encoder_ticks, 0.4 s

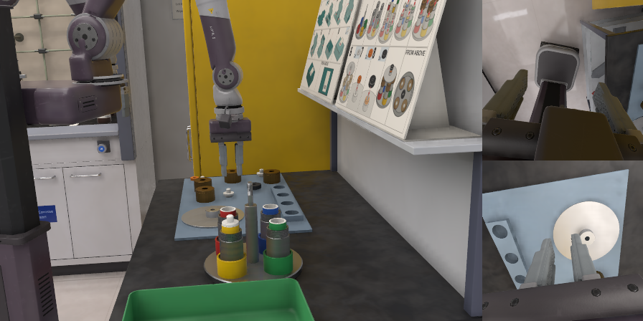R joints 84 26 45 98 -4 10 -102, 93 -502 141, -1 1 -100, -38 92 1, 25. L joints -27 36 13 102 0 29 28, 413 4 231, 0 0 -100, 0 -100 0, 94. Torso joints 892. Base. Camera -1024 -873 442, 93 29 -23, 29 -96 -4
2998,2349,2560,3168,2005,2167,884,25,1735,2454,2193,3211,2047,2382,2361,94,892,0,0,2048

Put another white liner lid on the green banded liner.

2793,2405,2581,3145,2038,2113,1065,25,1736,2454,2193,3211,2048,2383,2360,94,892,0,0,2048
